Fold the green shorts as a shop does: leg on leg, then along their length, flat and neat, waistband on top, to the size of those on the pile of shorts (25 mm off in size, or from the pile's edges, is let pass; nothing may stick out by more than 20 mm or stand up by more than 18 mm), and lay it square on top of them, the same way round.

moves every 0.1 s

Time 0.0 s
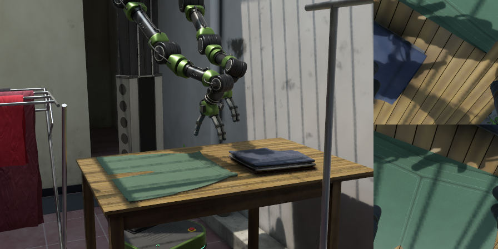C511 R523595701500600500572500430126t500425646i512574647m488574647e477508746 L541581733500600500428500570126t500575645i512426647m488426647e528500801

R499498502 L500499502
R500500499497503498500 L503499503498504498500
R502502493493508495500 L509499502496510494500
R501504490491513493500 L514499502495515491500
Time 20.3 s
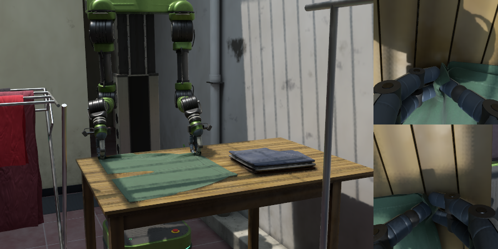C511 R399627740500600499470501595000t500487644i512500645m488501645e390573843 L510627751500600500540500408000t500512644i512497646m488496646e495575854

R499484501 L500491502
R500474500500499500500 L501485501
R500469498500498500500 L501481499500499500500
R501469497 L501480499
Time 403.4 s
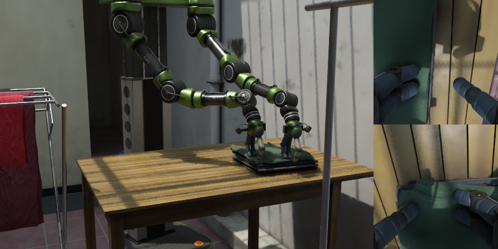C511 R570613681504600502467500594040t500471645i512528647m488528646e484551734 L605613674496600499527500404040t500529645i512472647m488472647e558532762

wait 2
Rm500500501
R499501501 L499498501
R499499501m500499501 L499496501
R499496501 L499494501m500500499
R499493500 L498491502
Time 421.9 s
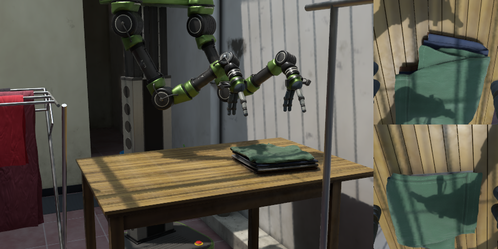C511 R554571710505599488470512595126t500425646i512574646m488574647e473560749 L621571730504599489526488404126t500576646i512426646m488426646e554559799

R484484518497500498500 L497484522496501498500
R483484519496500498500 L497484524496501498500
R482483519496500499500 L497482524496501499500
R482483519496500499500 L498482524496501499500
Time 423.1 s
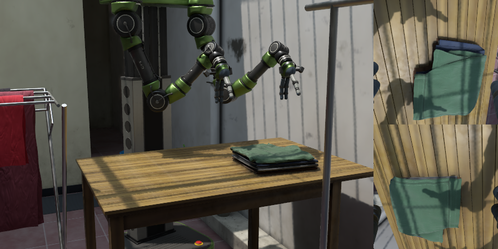C511 R542558725509597478471524593126t500425646i512574646m488574647e466564757 L620558749509597477523476406126t500576646i512426646m488426646e552562809

hold
R499499500500500500500
L499499500
hold
R498499501
hold
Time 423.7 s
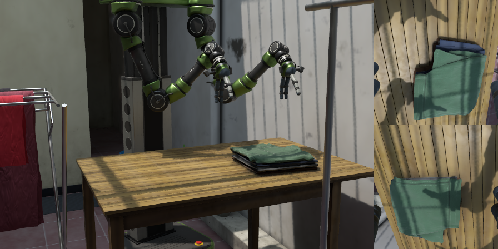C511 R542558725509597477471524593126t500425646i512574646m488574647e466564757 L620558749509597477522476406126t500576646i512426646m488426646e552562809

hold
hold
hold
hold
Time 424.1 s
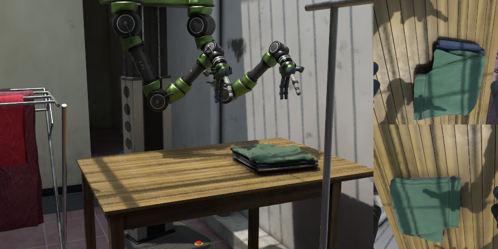C511 R541558725509597477471524593126t500425646i512574646m488574647e466564757 L620558749509597477522476406126t500576646i512426646m488426646e552562809

hold
hold
hold
hold
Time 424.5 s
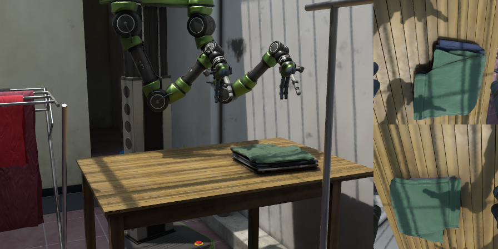C511 R541558725509597477471524593126t500425646i512574646m488574647e466564757 L620558749509597477522476406126t500576646i512426646m488426646e552562809

hold
hold
hold
hold
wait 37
done
